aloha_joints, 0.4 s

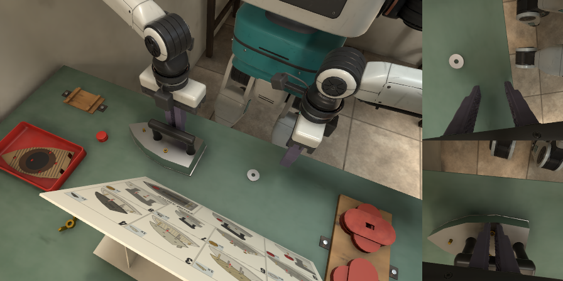R joints 98 35 -104 115 -90 78 -106, 401 -119 55, 4 0 -100, -8 100 0, 9. L joints 98 44 -104 133 -92 80 6, 310 148 53, 0 0 -100, -99 -13 0, 46. Torso joints 315. Base. Camera 666 118 580, -46 -24 -86, -52 85 4
[1.708, 0.764, -1.823, 2.328, -1.606, 1.391, 0.110, 0.36, 1.712, 0.614, -1.819, 2.000, -1.570, 1.361, -1.844, 0.07, 0.315, 0.000, 0.000, 0.000]

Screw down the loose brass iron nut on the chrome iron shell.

[1.708, 0.764, -1.823, 2.329, -1.606, 1.391, 0.110, 0.36, 1.703, 0.600, -1.809, 1.992, -1.577, 1.377, -1.556, 0.19, 0.315, 0.000, 0.000, 0.000]
